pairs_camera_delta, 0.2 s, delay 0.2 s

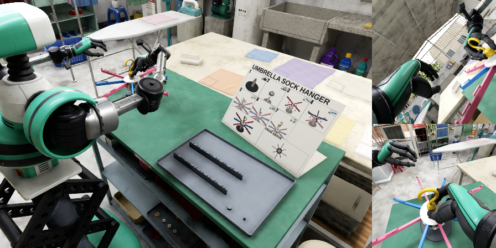R -269 -254 1279, -65 68 33, -23 -59 77, 21, tips 15 27 124, 25 63 126, 7 63 125, -10 41 64, -21 40 58. L -430 -374 1326, 67 9 74, -58 69 44, 18, tips 15 -30 125, 24 -63 125, 6 -63 125, -10 -40 66, -21 -39 60. Base. Camera 1578, 0 -80 -61

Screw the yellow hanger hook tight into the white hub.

R: position x=+2 y=+1 z=-1 rotation rx=-0.2 ry=+17.9 rz=+13.5 grip=-15 thumb thumb_x=+2 thumb_y=+18 thumb_z=-5 index index_x=-2 index_y=-10 index_z=-3 middle middle_x=+0 middle_y=-6 middle_z=-2 ring ring_x=+0 ring_y=+0 ring_z=-3 little little_x=+1 little_y=+1 little_z=-3 | L: position x=+0 y=+0 z=-1 grip=-1 thumb thumb_x=+0 thumb_y=+0 thumb_z=+0 ring ring_x=+0 ring_y=+0 ring_z=+0 little little_x=+0 little_y=+0 little_z=+0 | base forward=+0 left=+0 turn_left=+0.0
